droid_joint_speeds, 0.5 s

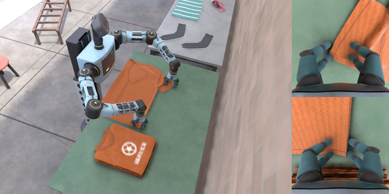R joints 94 57 -112 104 88 -72 47, 461 -261 18, -1 0 -100, 100 0 -1, 38, tips 19 -27 131, 19 27 131, -19 27 131, -19 -27 131. L joints 89 34 -105 71 94 -74 36, 567 218 17, 0 0 -100, -100 1 0, 45, tips 19 31 131, 19 -31 131, -19 -31 131, -19 31 131. Torso joints 645. Base. Camera 745 -1084 1366, -19 62 -76, 94 34 4

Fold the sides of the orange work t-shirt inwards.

[-0.02, -0.01, 0.00, -0.02, 0.00, 0.01, -0.01, 0.66, 0.000, 0.000, 0.000, 0.000, 0.000, 0.000, 0.000, 0.000, 0.000, 0.000, 0.000, 0.000, -0.02, -0.02, 0.00, -0.03, 0.00, 0.01, -0.01, 0.59, 0.000, 0.000, 0.000, 0.000, 0.000, 0.000, 0.000, 0.000, 0.000, 0.000, 0.000, 0.000, -0.001, 0.000, 0.000, 0.000]
